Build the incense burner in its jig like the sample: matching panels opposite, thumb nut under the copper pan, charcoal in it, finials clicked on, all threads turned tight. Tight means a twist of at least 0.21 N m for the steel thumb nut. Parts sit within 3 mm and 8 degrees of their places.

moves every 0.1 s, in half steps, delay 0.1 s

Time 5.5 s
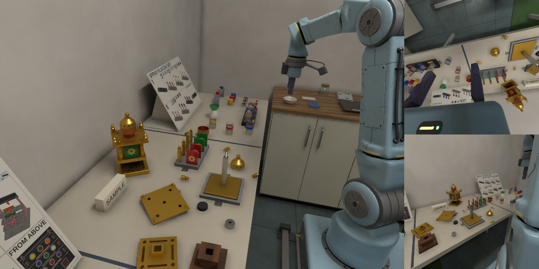C527 R582578485500600500474500403072e601510407

hold
B500495500
B500483500
B500468500
B500456499
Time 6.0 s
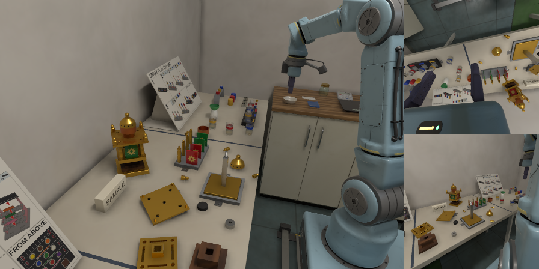C527 R583577489500600500475500403072e602510410

B500451499
B500453499
B500462500
B500475500
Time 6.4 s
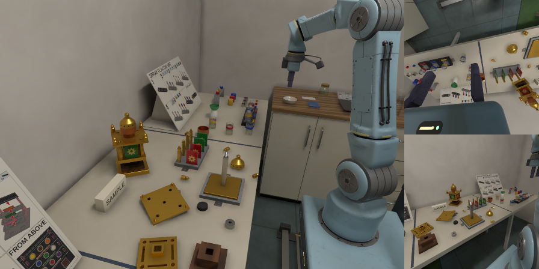C527 R589578510500600500474500403072e607510430

hold
hold
hold
hold
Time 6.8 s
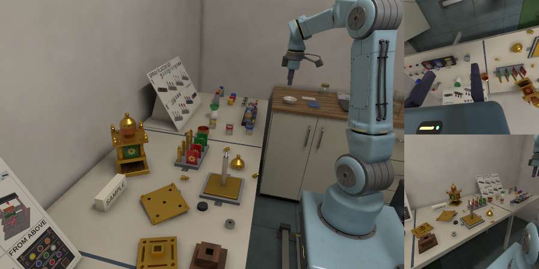C527 R590577513500600500474500403072e609510436

hold
hold
R483504492500494500500
R460508483500488500500
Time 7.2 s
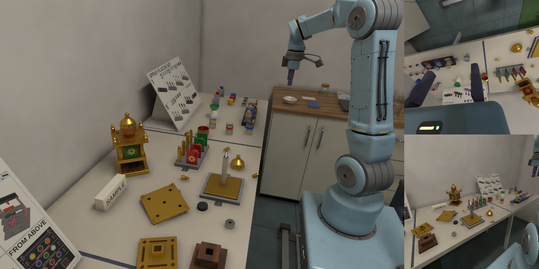C527 R590578513500600500475500403072e609510436

R429512469500482500500
R409518458500474500500
R394522446500468500500
R393522436500466500500
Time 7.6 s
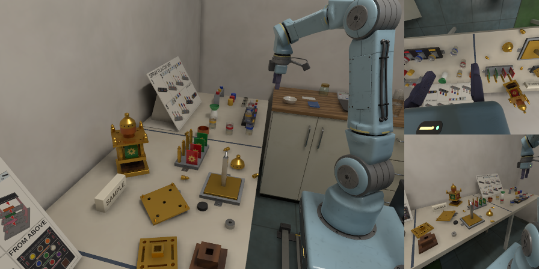C527 R574581506500600500491500400072e606510434

R395522428500466500500
R399522422500466500500
R404520417500466502500
R409516411500466502500
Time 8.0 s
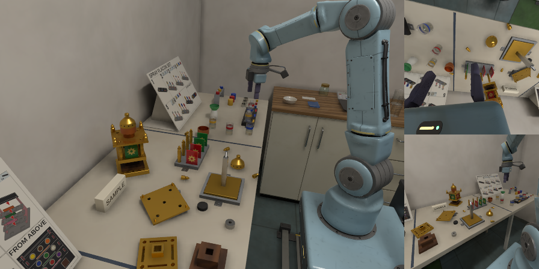C527 R551586489500600500517500402072e602510430

R416510406500466500500
R418508402500466500500
R428506400500466500500
R439510399502466498500
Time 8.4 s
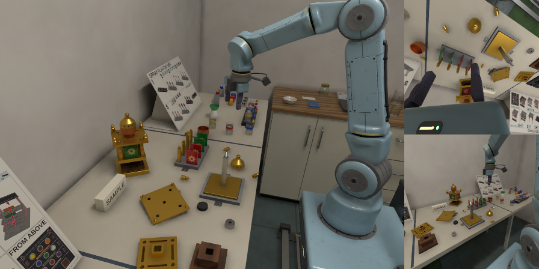C527 R532588468500600500542500409072e597510426

R455518399508470497500
R467528397513472496497
R481536399517476494500
R489540402519476492500
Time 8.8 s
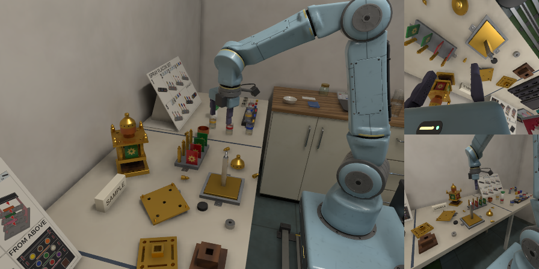C527 R524593445502600508562505422069e594510421

R491542402519476492500
R491542402519478492496
R490540404517478490500
R488540404518478488500
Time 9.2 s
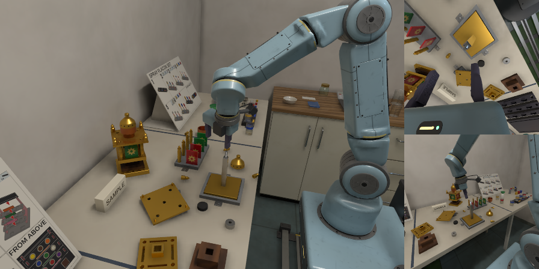C527 R522602424505597523575512435065e590510416

R489542402518478486500
R491542402518478486497
R491540402520478486500e426532468
R489540402518478486500
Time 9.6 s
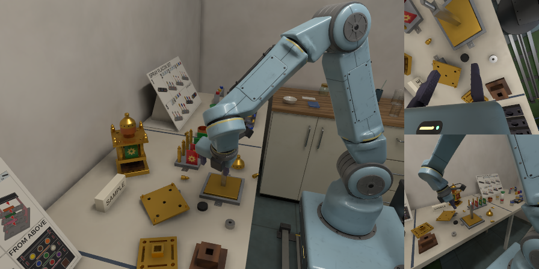C527 R520611402510592538586512450062e576515410

R489542402516478486500
R490540404518480484500
R491540402518480482500
R490540404516480484500
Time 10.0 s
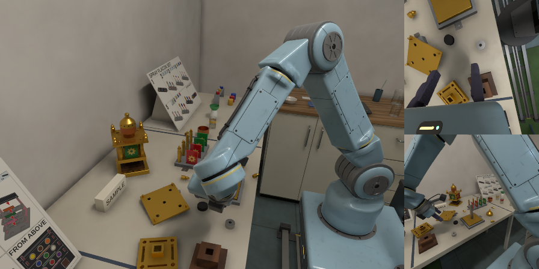C527 R518620381513584553594507466062e560524399

R492538420514484486500
R494534437511488489500
R495526463507492493500
R498516484
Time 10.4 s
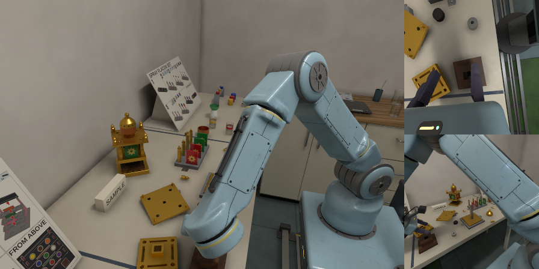C527 R516628364514577562597501477062e549536383

R499506496
hold
hold
hold
R504512499
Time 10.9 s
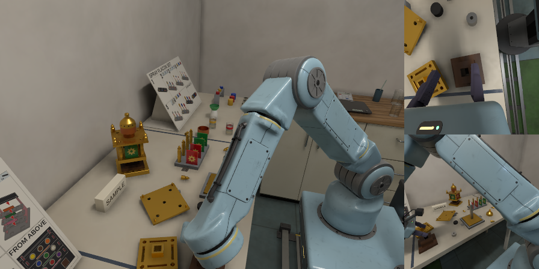C527 R516629363514577563598500478062e548538381

R507526495
R505542495
R503552496500500500496
R502550500
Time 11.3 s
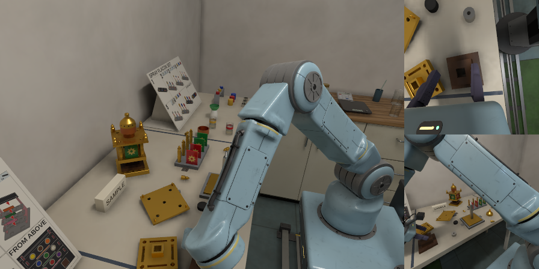C527 R517634362514577563598500478062e545541380

R500538500500500502494
R496522499
R496508501
hold
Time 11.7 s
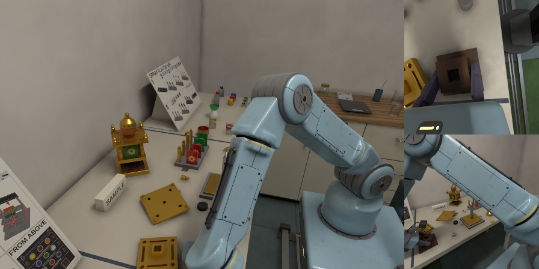C527 R517643362514577563598501478055e542546378

hold
R498500500500500500483
Re495504505
hold
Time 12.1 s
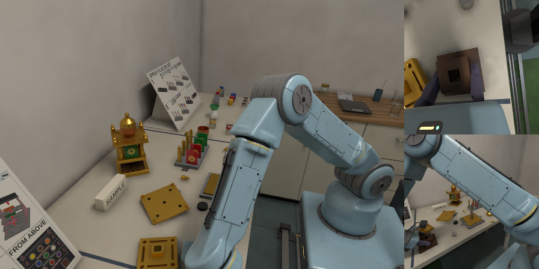C527 R516643363514577563598501478050e542546378

hold
hold
hold
R502494500
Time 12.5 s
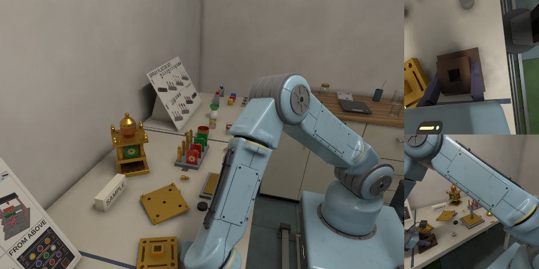C527 R516643363514577563598501478049e541546379

R502486500
R501468506
R502452514
R506432531
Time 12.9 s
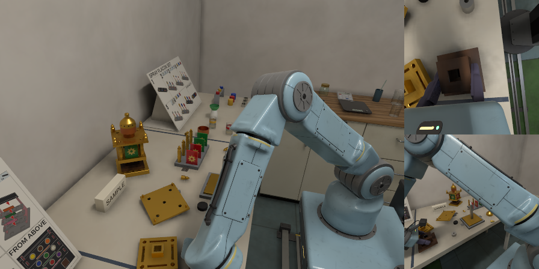C527 R517640363514577563598501478049e543544380

R510420546
R513414554500502500500
R513412558
R514410564
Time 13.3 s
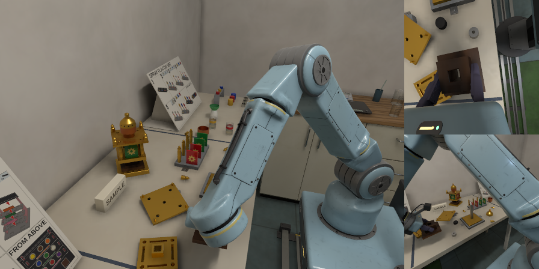C527 R518623372514577562597501478049e553532387

R513416566502502500500
R517430573
R518448581500502500500
R518470591
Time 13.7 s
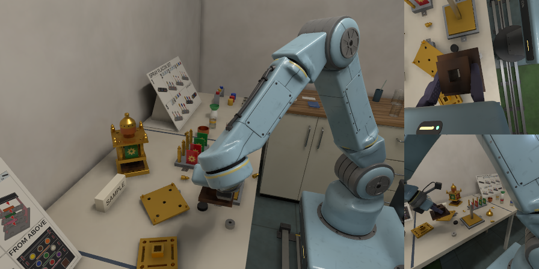C527 R522605387514577562597501476049e567520396

R521486602
R522496606500502500500
R522498608
R521500604
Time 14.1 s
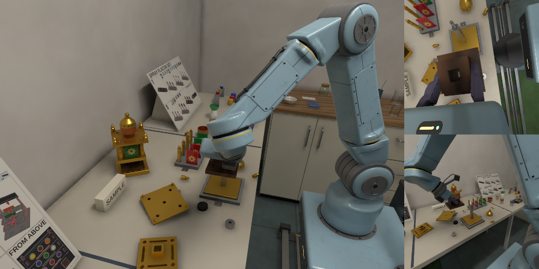C527 R526601408515577562597501475049e578514404

R521502598502502500500
R518504579
R511508558
R506508531500500500500
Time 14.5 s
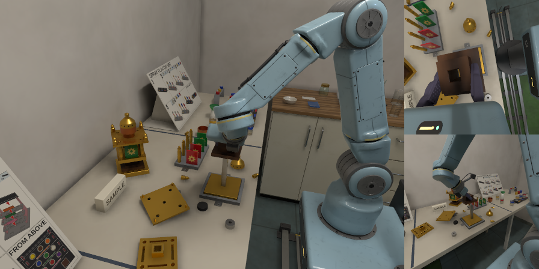C527 R530602429516577562596501474049e584512410

R503508510
R500504502
hold
hold
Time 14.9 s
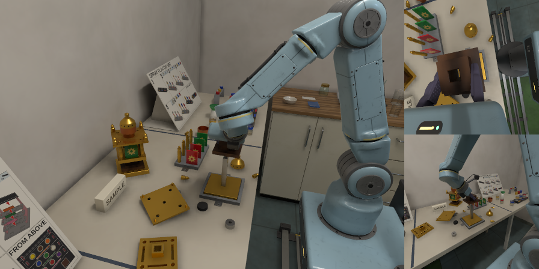C527 R531604434516577562596501474049e584512411

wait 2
R498504500
R496510499
R496520499
R498528500e476508511
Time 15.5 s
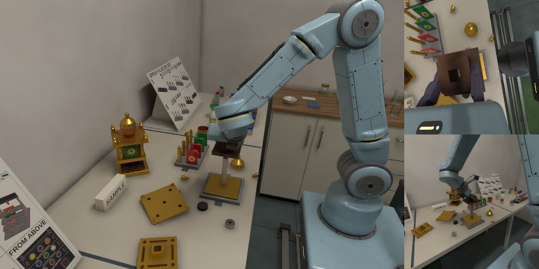C527 R530605434516577562596501474049e583512411

R498534500
R498538502
R500546500
R500554500
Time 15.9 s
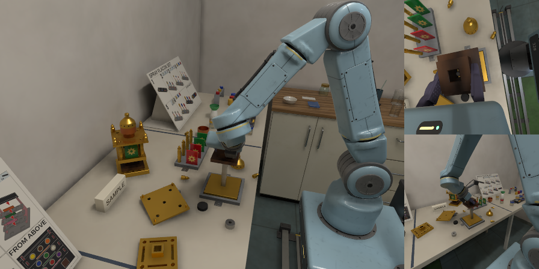C527 R530612434517577562596501474049e577514413

R500564500
R500568500
R500570500
R500564500
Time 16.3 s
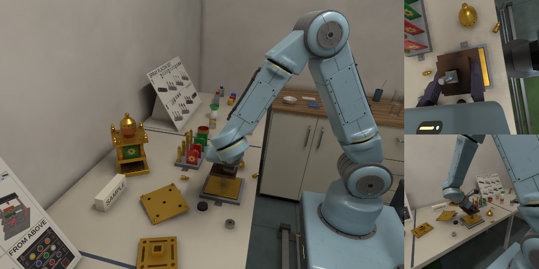C527 R530626434517577562596501474049e567520414

R500550500
R500536500
R500522500
R500512498
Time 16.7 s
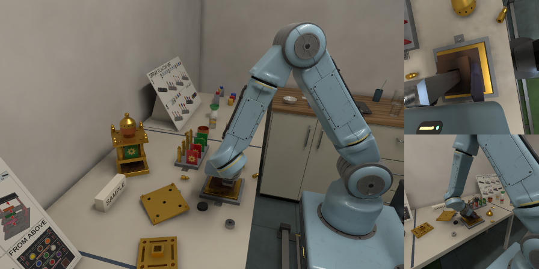C527 R530637434516577562596501474049e557526415

hold
R500500500
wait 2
R500500500500500500510
hold
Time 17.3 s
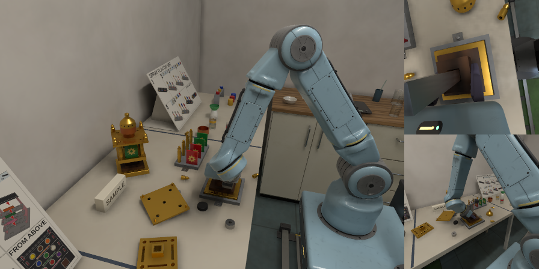C527 R530639434516577562596501474049e556527415

hold
hold
hold
hold
R500496500
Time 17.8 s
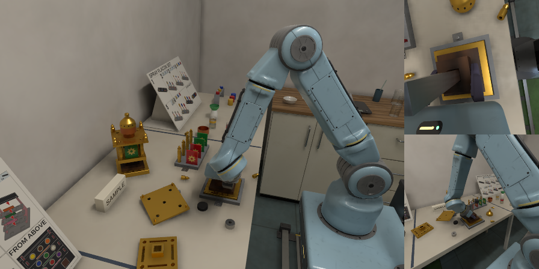C527 R530639434516577562596501474059e556527415

R502488500
R502470498
R504452499
R502430500
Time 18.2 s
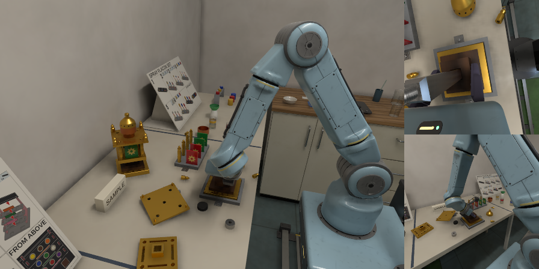C527 R530634434516577562596501474059e559525415

R500416500
R495414491500498500500
R486420480500496500496
R471446460500494498500
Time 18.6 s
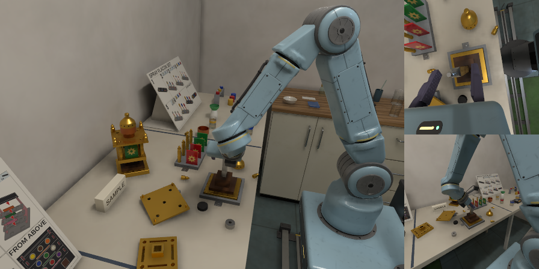C527 R530616432515577562597501475059e573516413

R455468440500492498494
R441486424500490500500
R438496417500488500496
R437502415500488500500e449528477
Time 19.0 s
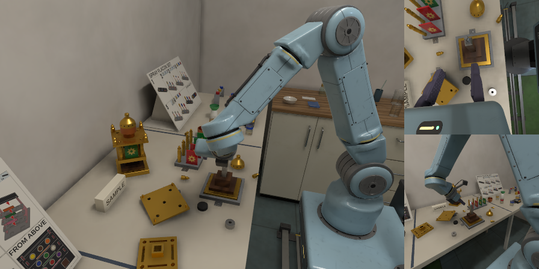C527 R519609418511577563598501481050e573516408

R437502415500488500497
R437500415500488500500
R437502413500486500500
R438512417500486500500
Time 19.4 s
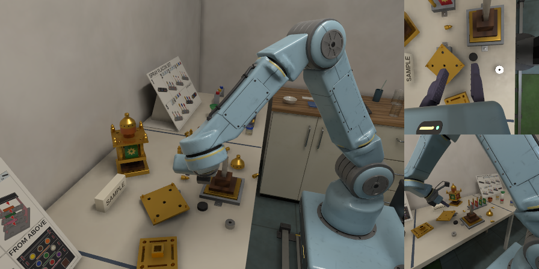C527 R506610399506577564600501491045e562523402

R440524419500488500496
R443542424500488500500
R449556431500486500500
R452566437500486500500
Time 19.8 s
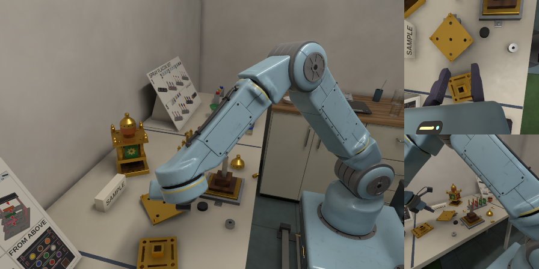C527 R493616382500577564600500500041e550532392

R455568442500488502497
R460564448502490502500
R469552462502492500500e467552473
R483536478500494500500
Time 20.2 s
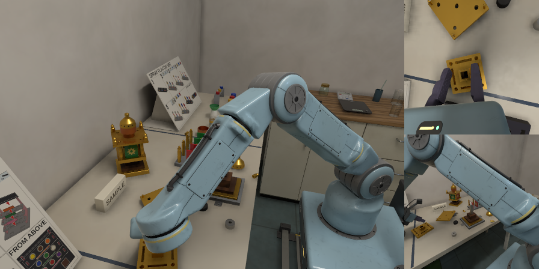C527 R484630369494576565600500509038e540546382

R491520491
R498508498
hold
hold
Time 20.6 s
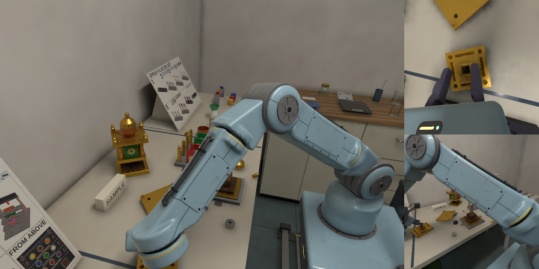C527 R482634367493576564599500511038e537551380

hold
R500508500
R500518500
R498530500
R498536500498500500496
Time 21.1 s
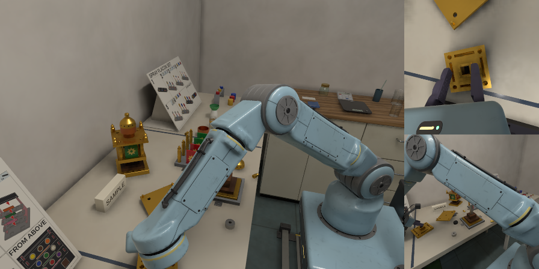C527 R482636367493576564599501511038e537552380

R498528500
R498518500500500500496
R496510499
hold
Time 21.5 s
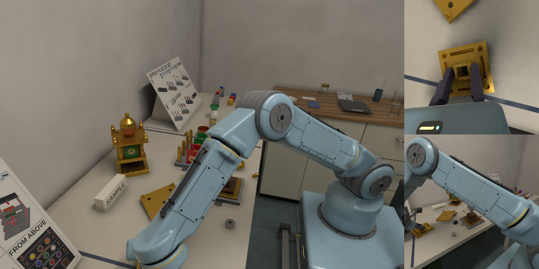C527 R482642367493577564599500510033e535555379

R498500500
R500500500500500500483
R500500500
hold
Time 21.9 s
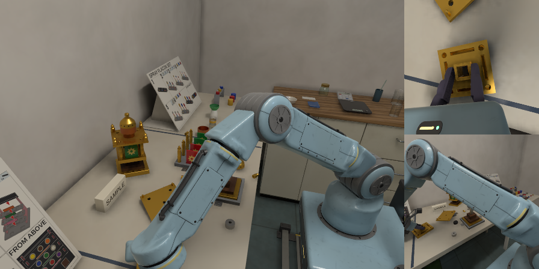C527 R482643367493577564599500511028e534556379

hold
hold
hold
R500494500
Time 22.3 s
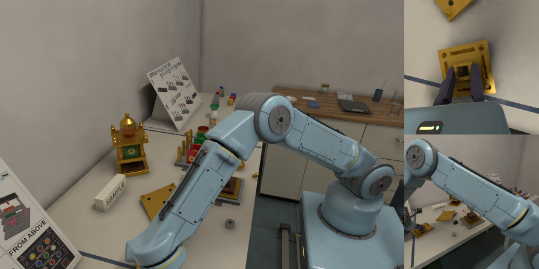C527 R482643367493577564599500511027e534556379

R500484500
R505464507
R512444516500504502500
R522426531500508502500
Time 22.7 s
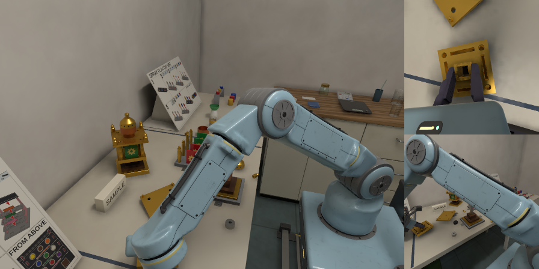C527 R482637368493577564599500510027e536553380

R530416544500510500500
R538412551500510500500e545434544
R541410556500512500500
R543412558500514500500
